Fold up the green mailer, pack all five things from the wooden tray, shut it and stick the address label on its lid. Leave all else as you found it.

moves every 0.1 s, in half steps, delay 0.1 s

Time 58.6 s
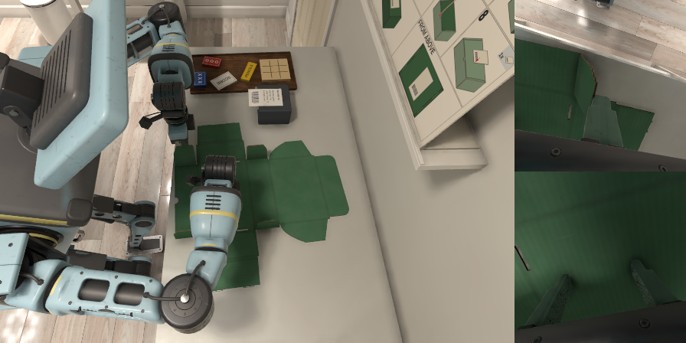C561 R488725348501600500487500599076e478665271 L453710389500600500488500599000e439660467

L512522423486500499500
L509544441486500499500e525528469
L507558462487500498500e510534488
L507556480491500498500
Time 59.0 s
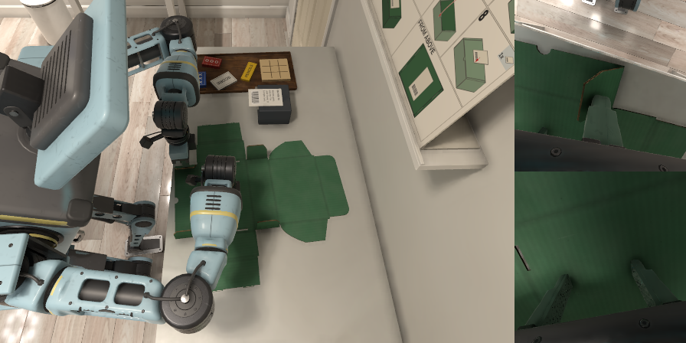C561 R488725348501600500487500599076e478665271 L455716374501600492487508599000e449663457

L503544495
L502530502500500500500
L502520502
hold
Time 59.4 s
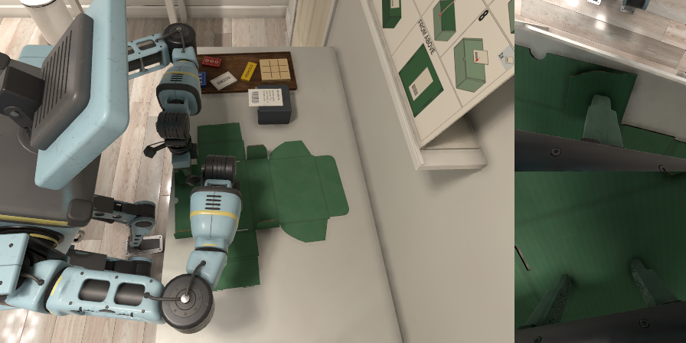C561 R488725348501600500487500599076e478665271 L455724373501599490487511599000e449669456

hold
L501486504498488502500
L499466504496474503500
L501454504498466502500
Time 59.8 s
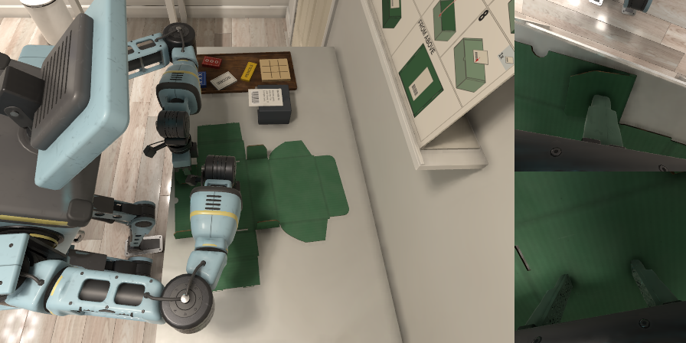C561 R488725348501600500487500599076e478665271 L455722373501599489481511598000e449669456

L501456504501464504500
L502456502503464504500
L502456502505464503500
L500458502505464505500e506460491
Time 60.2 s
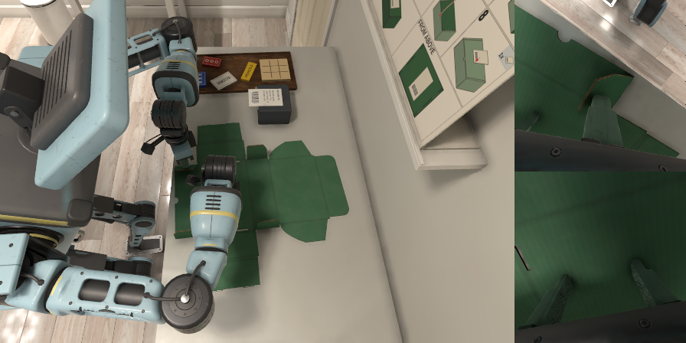C561 R488725348501600500487500599076e478665271 L455712373502600490456510589000e449664457

L500462502505462505540e506464489
L503472504505462503540e504476491
L503484506503462504540e501486496
L501492508500462502540e496488503
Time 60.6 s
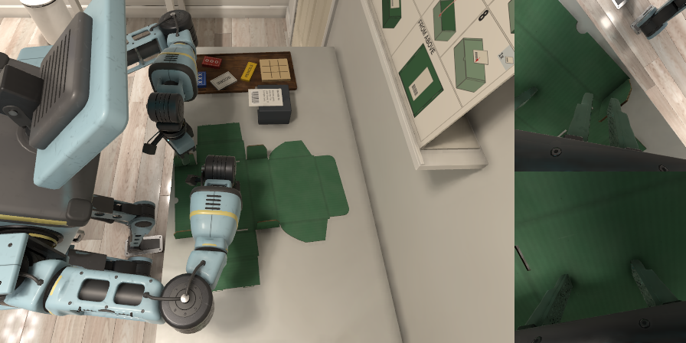C561 R488725348501600500487500599076e478665271 L455704374502600495432505574028e450657454

L502494510500464502540
L502494510502464502540
L504496509502462502540
L502498512502462502532
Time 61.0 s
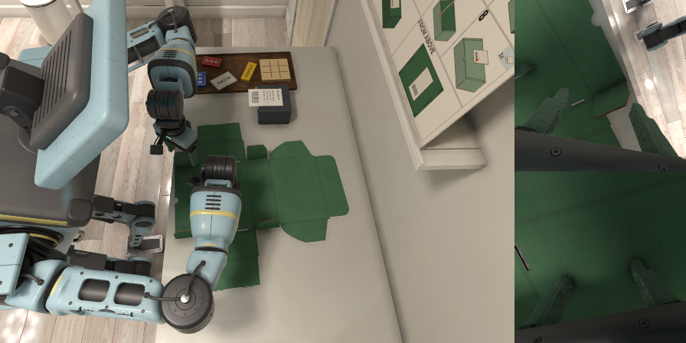C561 R488725348501600500487500599076e478665271 L455703376502600496414503552086e450655455

L502500512500464502500
L502502512500464502500
L502502512502462502500
L502504510502462502500
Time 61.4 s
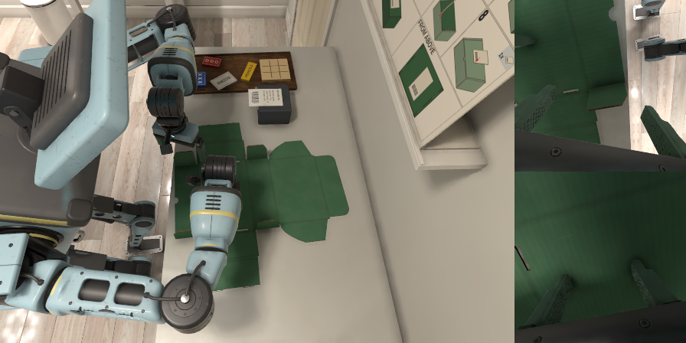C561 R488725348501600500487500599076e478665271 L455703378501600498403502526110e449654457

L501508508500464502500e495492505
L502520510500464502500e494500509
L504534511502466502500
L504556511502472502500
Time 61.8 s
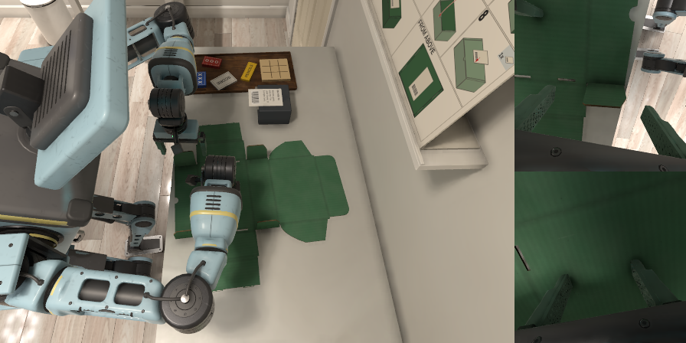C561 R488725348501600500487500599076e478665271 L455705380501600500400501498110e448653458

L506568511500480500500
L516542509500490498500
L528502507
L538472505501500496500
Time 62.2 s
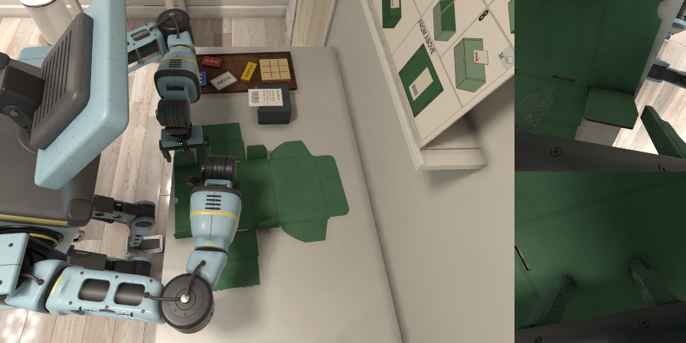C561 R488725348501600500487500599076e478665271 L457715382501600500401501486110e447660459

L544458506501500492500
L557456510500500490500
L565464512502500487500e499474496
R502502502500500500500 L491508498500500502500e500502502
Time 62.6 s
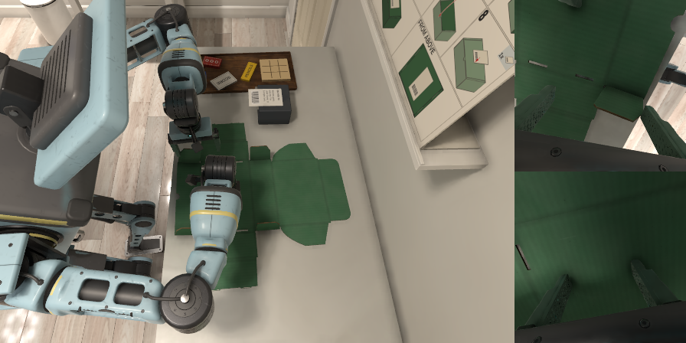C561 R488725348501600500487500599076e478665271 L466707383506600501401506486110e447656459

hold
L486514499
hold
hold
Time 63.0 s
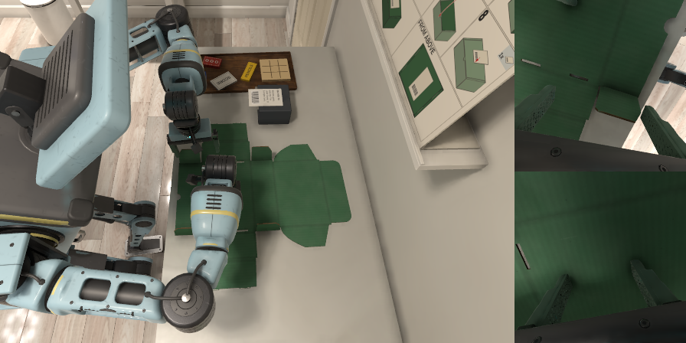C561 R488725348501600500487500599076e478665271 L464709383504600501401504486110e447656459

R500506500 L483506495499506504500
R500510500 L468514492499510508500
R500514500 L473526495499508506500
R500518500 L488538500
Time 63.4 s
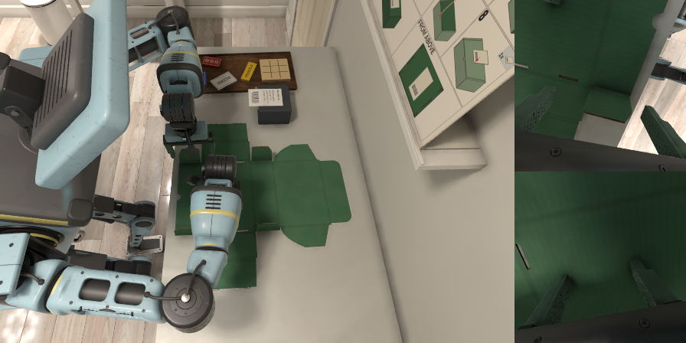C561 R488725348501600500487500599076e478665271 L460710382501600500401501489110e447657459

R500520500 L498536502
R500524500 L509526502
L515514503
L519504503
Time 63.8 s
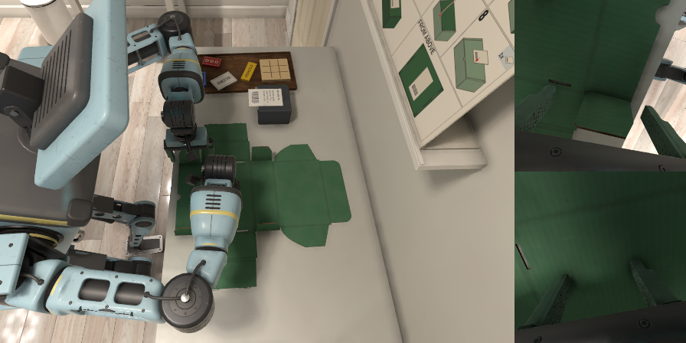C561 R488725348501600500487500599076e478665272 L459717382500600500400500491110e447661459

L519490503500500498500
L517478503
L519472503501500496500
L525470502501500494500
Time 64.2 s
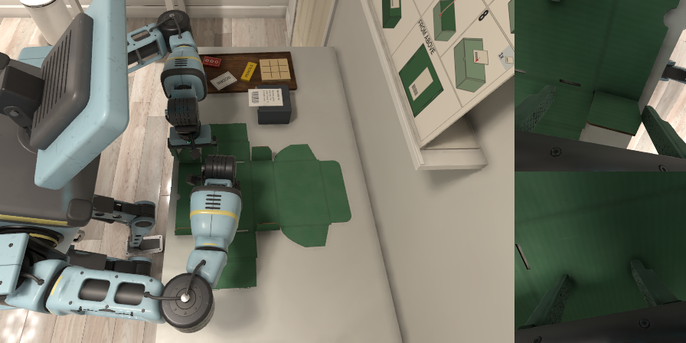C561 R488725348501600500487500599076e478665272 L462714383501600500400501491110e447660459

L531468502501500494500
L540470505501500494500
L548474507501500492500e500478498
L556476508500500490500
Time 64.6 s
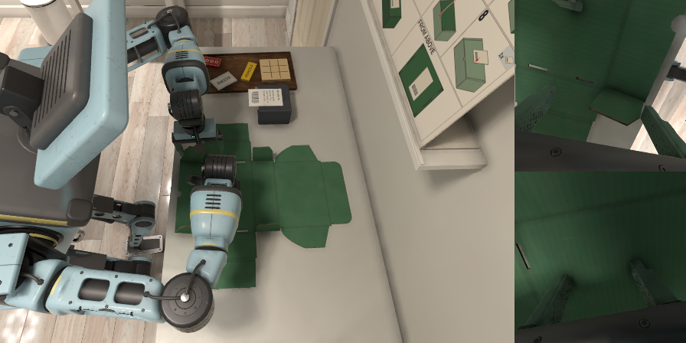C561 R488725348501600500487500599076e478665272 L467708383504600500400504491110e447657458

L565484510502500487500
R500524498 L571494509502500487500
L571506509502500487500
L562518507500500488500
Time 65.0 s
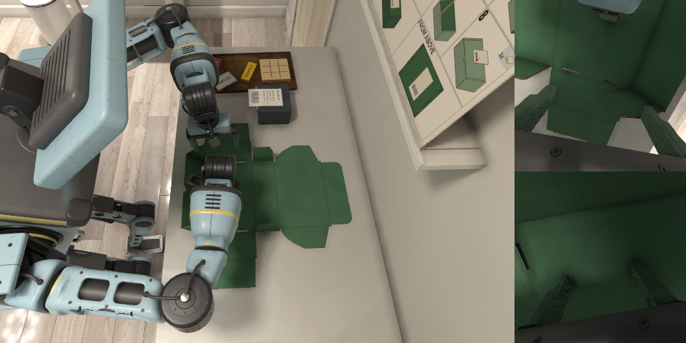C561 R488725348502600500487500599076e478665272 L481703384511599501401511491110e448654457

L546526506500500490500
L529528503501500492500
L514524501501500494500
hold
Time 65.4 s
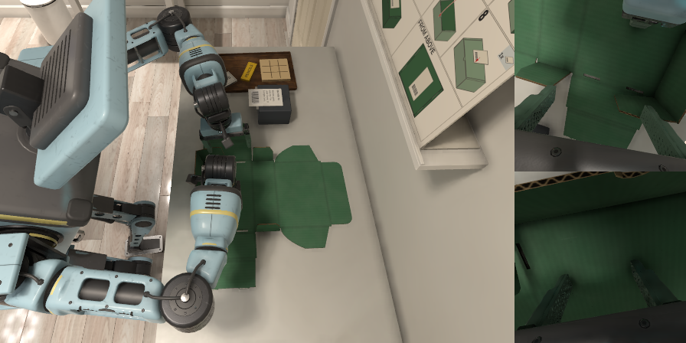C561 R488725348501600500487500599076e478665272 L489705385515599501402515491109e449655456

L500520502
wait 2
L506520499
L512522500
L516522499
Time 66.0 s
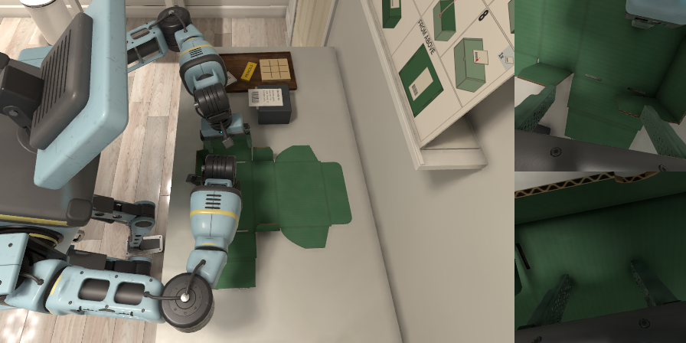C561 R488725348501600500487500599076e478665272 L489705385515599501402515491109e450655455

L516516499
L521494506498502502500
L533472512498504511500
L562474515499502514500
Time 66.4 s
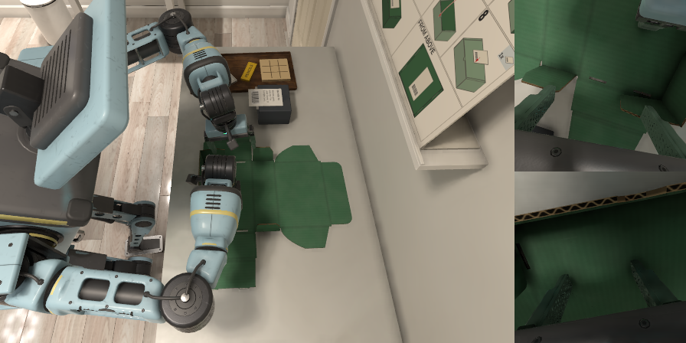C561 R488725348501600500487500599076e478665272 L492705385513599501401514492110e450656454

L579498512499500514500
L579528508498500513500
L560552505500500510500
L533566504e511524482
